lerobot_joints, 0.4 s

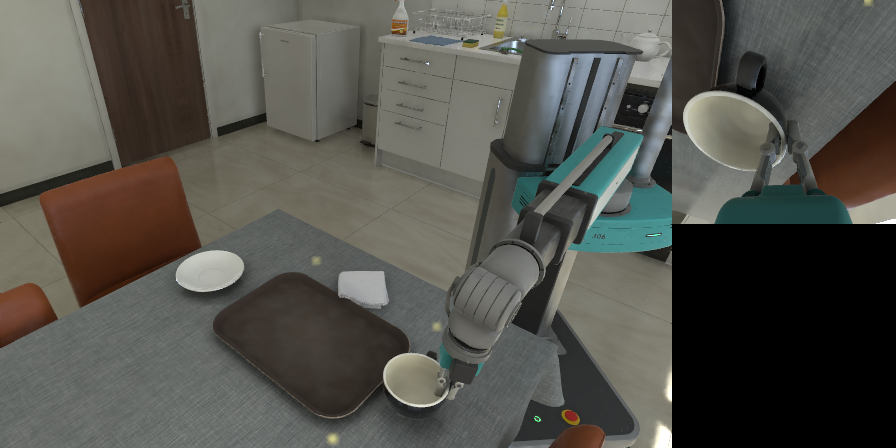R joints 45 81 81 -7 -86 -29, 500 -477 60, -4 -13 -99, 26 95 -14, 5. Torso joints 504. Camera 951 -692 655, -85 7 -53, 7 100 1
{"j1.pos": 44.6, "j2.pos": 81.1, "j3.pos": 81.1, "j4.pos": -6.9, "j5.pos": -86.2, "j6.pos": -28.9, "grip.pos": 8, "t1.pos": 503.7}

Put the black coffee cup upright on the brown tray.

{"j1.pos": 44.5, "j2.pos": 80.5, "j3.pos": 80.5, "j4.pos": -7.4, "j5.pos": -86.1, "j6.pos": -28.8, "grip.pos": 0, "t1.pos": 524.6}
